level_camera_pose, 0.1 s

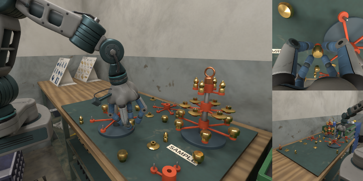R -27 253 497, 18 97 16, 5 -18 98, 37, tips 0 -27 157, 28 0 157, 0 29 157, -28 0 157. Base. Camera 339, 0 26 96, 100 1 0
R493563374518597516505482598037t500500500i500500500m500500500r500500500 B500500500

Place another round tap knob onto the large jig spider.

R493563374518597516505482598045t500494500i505500500m500505500r495500500
